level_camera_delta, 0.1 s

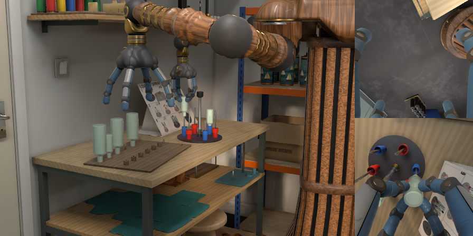R 36 336 2345, 5 100 -1, -50 3 87, 30, tips 0 -24 178, 25 0 178, 0 25 179, -25 0 178. L -127 221 1492, 0 100 0, 27 0 96, 195, tips 0 110 179, 110 0 179, 0 -110 179, -110 0 179. Base. Camera 1357, 0 18 98, 100 0 0

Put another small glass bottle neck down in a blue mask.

R500516500500500500485t500508496i486500493m500486494r511499495 L500500500 B500500500
